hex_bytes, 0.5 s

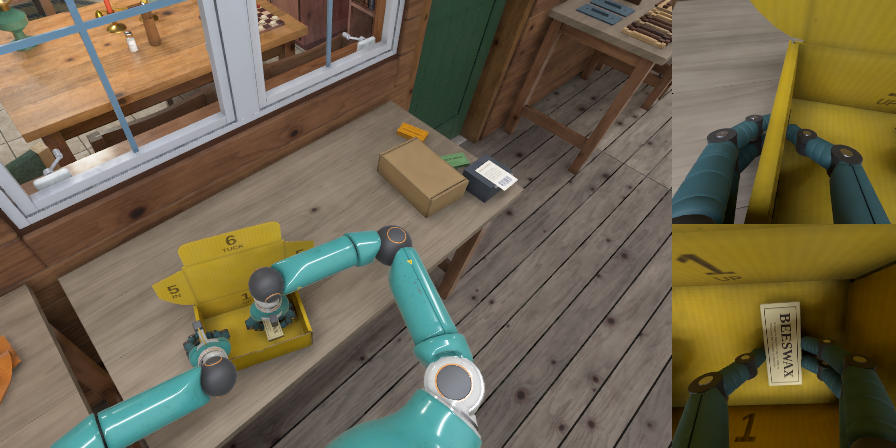R -121 984 450, -4 99 10, 93 0 37, 36, tips 0 -28 146, 12 26 147, -12 26 146. L -278 980 408, -36 69 62, 88 3 48, 4, tips 0 9 143, 12 -12 146, -12 -13 146. Base. Camera 1006, 3 79 62, 100 -4 0

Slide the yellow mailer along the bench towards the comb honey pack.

80080080080080080098080079A7F68008707F880086E8037FD800804800800800FF9800800800800800800800800800800800800
